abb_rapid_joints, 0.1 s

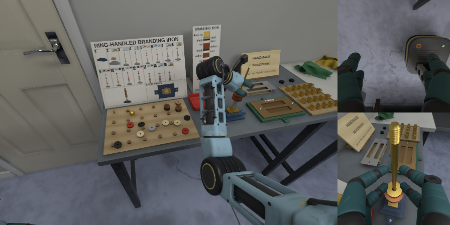R joints 41 -11 9 88 -68 -92 138, 568 -414 943, 19 -83 -53, -98 -22 0, 18, tips 19 -17 131, 19 17 131, -19 19 132, -19 -18 131. L joints 85 114 -105 144 -105 76 -59, 251 370 788, 0 0 -100, 0 -100 0, 112, tips 19 66 131, 19 -66 131, -19 -66 131, -19 66 131. Torso joints 600. Base. Head -12 45. Camera 132 -16 1302, 69 -15 -71, -21 -98 0
T_ROB_R: MoveAbsJ [40.7,-10.6,9.4,88.0,-68.5,-92.1,137.5], vmax, fine, tool0;
T_ROB_R: g_MoveTo 17.8;
T_ROB_R: Set_thumb [18.6,-17.0,131.2];
T_ROB_R: Set_index [18.6,17.0,130.9];
T_ROB_R: Set_middle [-18.6,19.2,131.9];
T_ROB_R: Set_ring [-18.6,-17.9,131.3];
T_ROB_L: MoveAbsJ [84.6,114.0,-105.3,143.5,-105.2,76.3,-58.9], vmax, fine, tool0;
T_ROB_L: g_MoveTo 111.7;
T_ROB_L: Set_thumb [18.6,66.1,131.0];
T_ROB_L: Set_index [18.6,-66.1,131.0];
T_ROB_L: Set_middle [-18.6,-66.1,131.0];
T_ROB_L: Set_ring [-18.6,66.1,131.0];
Set_torso [599.6];
Set_base [0.0,0.0,0.0];
Set_head [-11.9,44.9];

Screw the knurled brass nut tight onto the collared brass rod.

T_ROB_R: MoveAbsJ [40.8,-10.6,9.4,87.9,-68.6,-92.3,137.7], vmax, fine, tool0;
T_ROB_R: g_MoveTo 33.8;
T_ROB_R: Set_thumb [18.6,-29.0,131.2];
T_ROB_R: Set_index [18.6,29.0,130.9];
T_ROB_R: Set_middle [-18.6,-8.8,114.9];
T_ROB_R: Set_ring [-18.6,7.1,117.3];
Set_base [0.0,0.1,0.0];
